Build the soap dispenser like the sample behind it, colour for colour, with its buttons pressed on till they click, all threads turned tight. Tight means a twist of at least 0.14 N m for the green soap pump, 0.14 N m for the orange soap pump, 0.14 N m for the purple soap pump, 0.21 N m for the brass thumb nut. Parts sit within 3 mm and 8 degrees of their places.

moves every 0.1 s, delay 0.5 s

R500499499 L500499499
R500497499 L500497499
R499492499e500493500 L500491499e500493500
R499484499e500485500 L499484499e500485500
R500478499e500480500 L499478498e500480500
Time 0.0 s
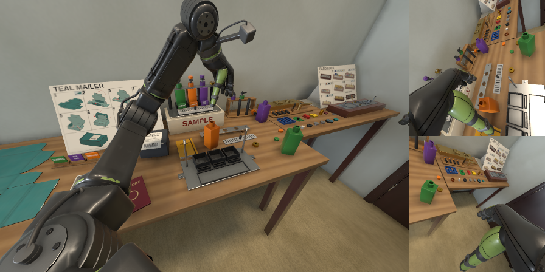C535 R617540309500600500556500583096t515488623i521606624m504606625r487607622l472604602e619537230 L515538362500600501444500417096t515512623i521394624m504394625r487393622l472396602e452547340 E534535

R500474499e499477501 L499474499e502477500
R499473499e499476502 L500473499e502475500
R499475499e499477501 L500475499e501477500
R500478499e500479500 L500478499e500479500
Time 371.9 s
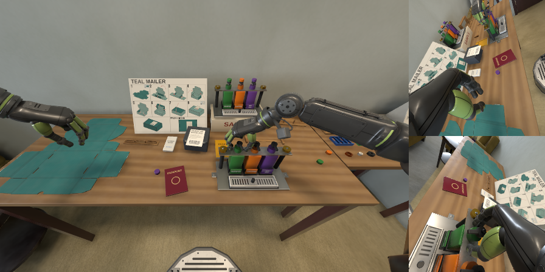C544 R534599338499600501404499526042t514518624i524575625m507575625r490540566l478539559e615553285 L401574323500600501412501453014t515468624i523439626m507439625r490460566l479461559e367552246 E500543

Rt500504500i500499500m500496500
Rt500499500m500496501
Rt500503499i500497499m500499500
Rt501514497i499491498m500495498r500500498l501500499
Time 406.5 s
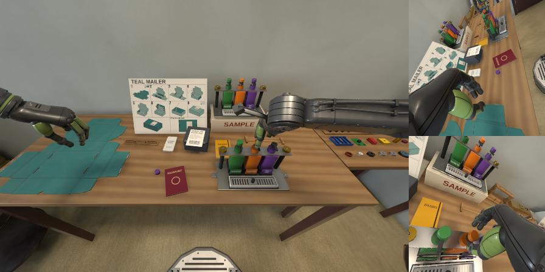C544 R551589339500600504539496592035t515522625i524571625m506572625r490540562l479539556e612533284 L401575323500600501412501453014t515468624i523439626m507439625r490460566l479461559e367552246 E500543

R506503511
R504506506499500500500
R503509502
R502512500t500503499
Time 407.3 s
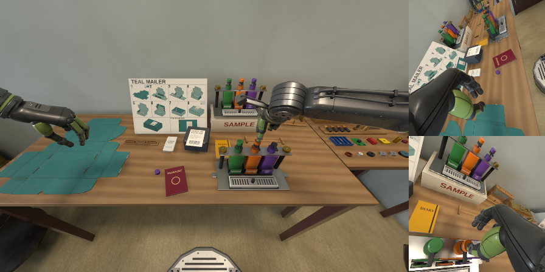C544 R553587344500600501539499592036t515520625i524571625m506572625r490540566l478539559e611533284 L401575323500600501412501453014t515468624i523439626m507439625r490460566l479461559e367552246 E500543

R503516500t502506501
hold
R503513500t503507501
R503507500
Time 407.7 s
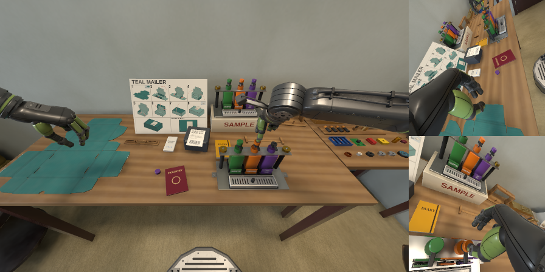C543 R553587345499600500538500592036t514520624i524571625m506572625r490540566l478539560e612534286 L401575323500600501412501453014t515468624i523439626m507439625r490460566l479461559e367552247 E500543

R503501501
R502496501t502506499
R501493500t501506499
Rt499499499
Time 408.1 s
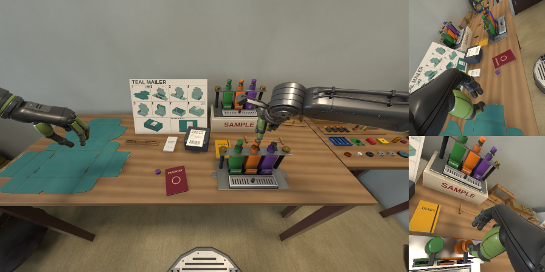C543 R553587345498600500538501592036t514521624i524571625m506572625r490540566l478539560e612533285 L401575323500600501412501453014t515468624i523439626m507439625r490460566l479461559e367552247 E500543

R501497498t499496500
Rt499496500
Rt499497500
R500496499t499493500i500506500m500505500
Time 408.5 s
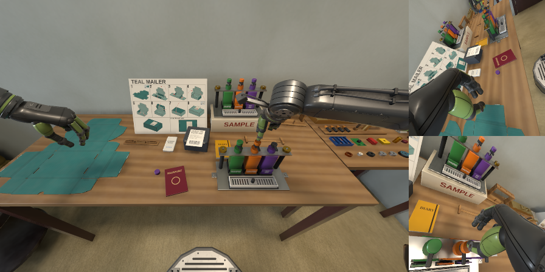C544 R553586344500600499539501592030t517526625i524571625m506572625r490540566l478539560e611532284 L401575323500600501411501453014t515468624i523439626m507439625r490460566l479461559e367552246 E500543

R499490499
R491487498500497500500
R478490496500493500500
R463497495501489500500e481491514
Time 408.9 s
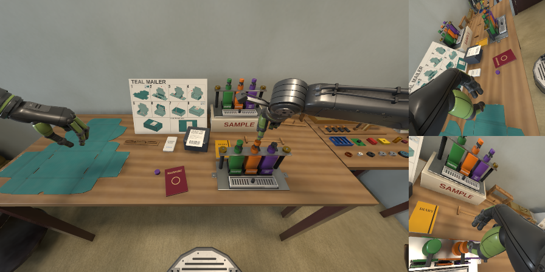C544 R553585344500600500539500592033t516523624i524571625m506572625r490540566l478539560e611532284 L401575323500600501412501453014t515468624i523439626m507439625r490460566l479461559e367552246 E500543

R451506493501486500500e474493520
R444512492501484500500e469498524
R442516492501483500500e466501525
R443517492500483501500
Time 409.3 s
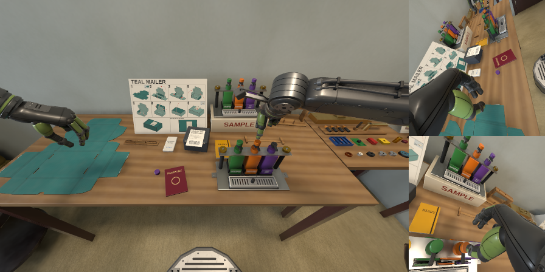C544 R550582344500600500536500593044t515517624i524577625m506576625r490540566l478539560e610530284 L401575323500600501412501453014t515468624i523439626m507439625r490460566l479461559e367552246 E500543

R444518492500483501500
R444518493501483501500
R443518493501484501500e458508519
R443517492501484501500e456508516
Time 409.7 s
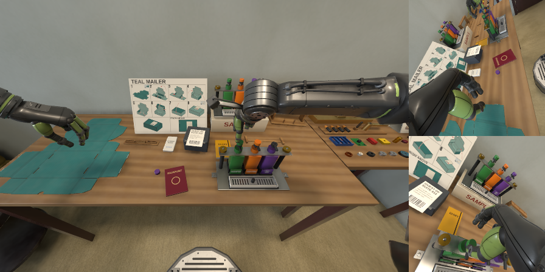C544 R531584342501600501518499598045t515517624i524577625m506576625r490540566l478539560e600528293 L401575323500600501412501453014t515468624i523439626m507439625r490460566l479461559e367552246 E500543

R443517492501483501500e456513514
R444518492501483501500e456515511
R444518493501484501500e455515508
R445521493501484501500e456519506
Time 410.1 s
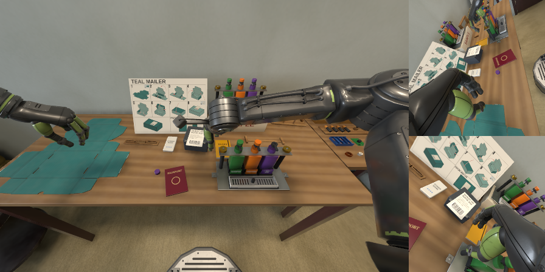C544 R502593339500600502489498599045t515517624i524577625m506577625r490540566l478539560e583531303 L401575323500600501412501453014t515468624i523439626m507439625r490460566l479461559e367552246 E500543

R447525493501484501500e457528504
R454531494501486501500e465546503
R463538496501489501500e473560500 Le500501499
R476537498501493501500e483555497
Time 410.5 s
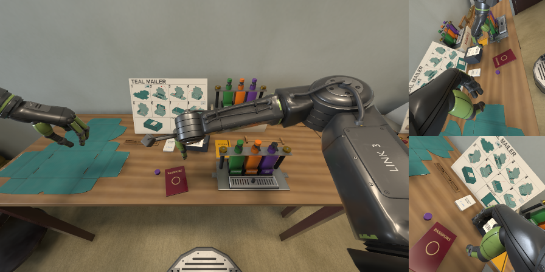C544 R480600336499600502467497594045t515517624i524577625m506577625r490540566l478539560e564536309 L401575323500600501412501453014t515468624i523439626m507439625r490460566l479461559e367552246 E500543

R490529499e491543495
R499517499501499500500e497528496
R501506499e499511498
hold
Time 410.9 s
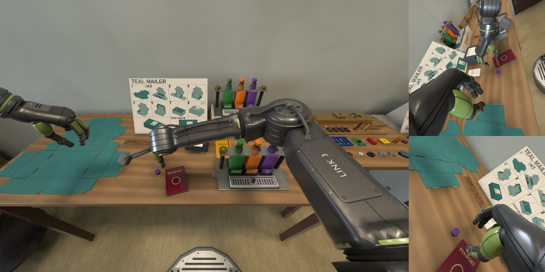C544 R456612334498600503446497584045t515517624i524577625m506577625r490540566l478539560e547548311 L401575323500600501412501453014t515468624i523439626m507439625r490460566l479461559e368552246 E500543

R501499500
hold
R501502500t500506500i500495500m500495500
R501507500e499510498
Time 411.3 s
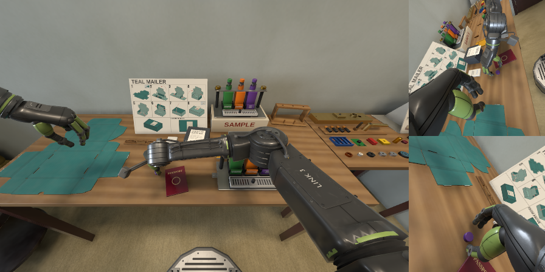C544 R449625333498600503440496580045t515517624i524577625m506577625r490540566l478539560e542567310 L401575323500600501411501453014t515468624i523439626m507439625r490460566l479461559e368552246 E500543

R501512500t500505500i500495500m500495500e499515497
R502513500t500504500i500495500m500495500e499517496
R501509500t500504500i500495500m500495500
Rt500504500i500495500m500495500
Rt500504500i500495500m500495500
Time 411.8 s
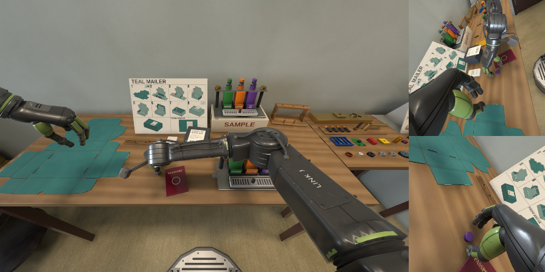C544 R449626333498600504440496580042t515518624i524576625m506575625r490540566l478539560e542568310 L401575323500600501412501453014t515468624i523439626m507439625r490460566l479461559e368552246 E500543

Rt500505500i500495500m500495500
Rt500505500i500495500m500495500
Rt500506500i500495500m500495500
R501501499t500501500i500495500m500495500
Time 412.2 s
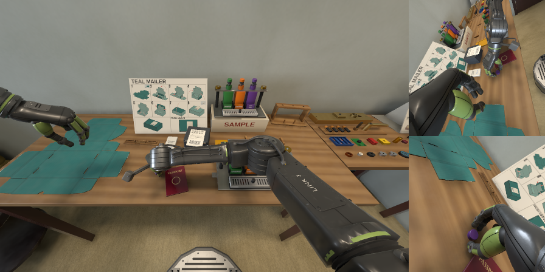C544 R449631334498600504440496580029t515524624i524569625m506568625r490540566l478539560e542574309 L401575323500600501412501453014t515468624i523439626m507439625r490460566l479461559e368552246 E500543

Rt501504499i499498499m500499499
Rt501510497i499497498m500497498r500500499l500500499
Rt502516495i499495498m499495497r500500497l501500497
Rt502517495i499494498m499494497
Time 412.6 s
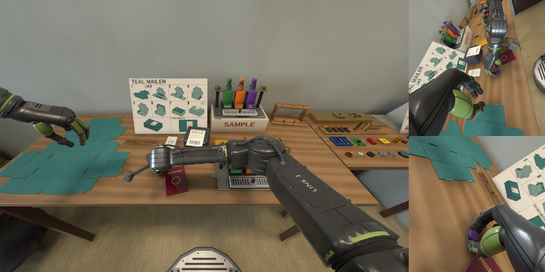C544 R449631334498600504440496580020t515527625i524563625m506562625r490540566l478539560e542574309 L401575323500600501412501453014t515468624i523439626m507439625r490460566l479461559e368552246 E500543

R501494499r500500497l501501497e500503499
R502484499t501514496i498493498r500500497e501500500
R505469499500501500500l500500498e503487504
R511454500500503500500r500500497l500500498
